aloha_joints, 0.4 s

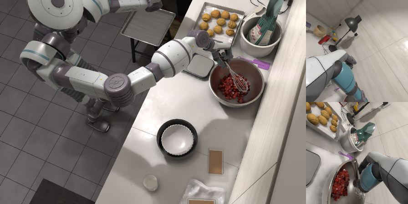R joints 135 7 -100 74 67 -55 11, 912 192 187, 43 -30 -85, 55 84 -2, 0, tips 21 44 152, 26 73 155, 9 55 79. L joints 72 45 11 133 33 -93 118, 684 408 459, 88 -47 -10, -45 -88 17, 119, tips 21 14 152, 30 -130 154, 6 -130 154. Torso joints 362. Camera 1028 -695 1581, -25 36 -90, 91 39 -9
[1.251, 0.779, 0.198, 2.322, 0.576, -1.623, 2.060, 1.00, 0.021, 0.014, 0.152, 0.030, -0.130, 0.154, 0.006, -0.130, 0.154, 2.362, 0.123, -1.752, 1.295, 1.172, -0.954, 0.197, 0.00, 0.021, 0.044, 0.152, 0.026, 0.073, 0.155, 0.009, 0.055, 0.079, 0.362]

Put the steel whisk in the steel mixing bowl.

[1.251, 0.779, 0.199, 2.322, 0.577, -1.622, 2.059, 1.00, 0.021, 0.013, 0.152, 0.030, -0.130, 0.154, 0.006, -0.130, 0.154, 2.300, 0.124, -1.693, 1.213, 1.307, -0.920, 0.080, 0.00, 0.031, 0.076, 0.138, 0.030, 0.040, 0.138, 0.009, 0.055, 0.079, 0.362]
